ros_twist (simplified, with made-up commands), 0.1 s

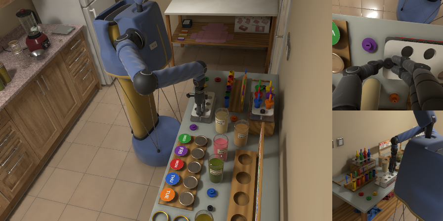R 582 -214 89, -1 0 -100, -29 96 0, 19, tips 0 -21 176, 15 20 178, -15 20 178. Base. Camera 1220 -1433 1397, -44 59 -68, 85 51 -11

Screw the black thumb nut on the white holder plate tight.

twist: {linear: {x: -0.007, y: -0.002, z: -0.007}, angular: {x: -0.02, y: 0.01, z: -1.77}}
gripper: {position: 0.004}
thumb: {thumb_x: 0.000, thumb_y: 0.000, thumb_z: 0.000}
index: {index_x: 0.000, index_y: 0.000, index_z: 0.000}
middle: {middle_x: 0.000, middle_y: 0.000, middle_z: 0.000}
cmd_vel: {linear: {x: 0.000, y: 0.000}, angular: {z: 0.00}}
